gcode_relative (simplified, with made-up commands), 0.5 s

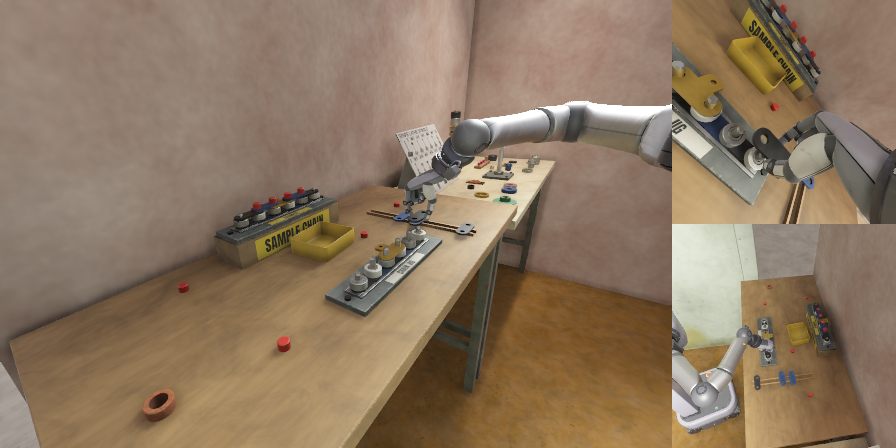R 492 -217 82, -1 0 -100, 97 -25 0, 15, tips 13 19 104, 12 56 105, 6 38 52, -8 36 47. Base. Camera 376 467 340, 41 -83 -38, -91 -42 -6

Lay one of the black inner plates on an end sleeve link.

G91 G1 X2.2 Y11.5 Z-8.7 A0.0 B0.0 C0.0 S0.0
